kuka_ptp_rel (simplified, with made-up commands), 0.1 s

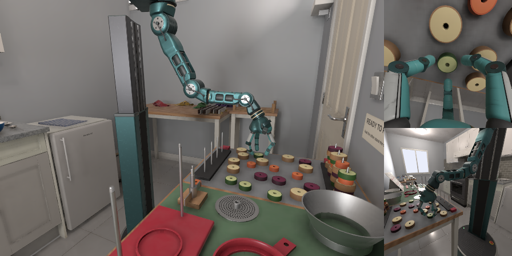R joints 20 22 66 -10 -49 -164, 533 -180 893, 0 0 -100, -85 53 0, 55, tips 0 -36 152, 31 18 152, -31 18 152. Torso joints 840. Base. Camera 306 -1088 1231, -8 97 -25, 100 8 -2

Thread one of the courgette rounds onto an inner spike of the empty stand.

PTP_REL {A1 -0.06, A2 -0.05, A3 -0.44, A4 -0.15, A5 0.50, A6 0.22}
GRIP(47.2)
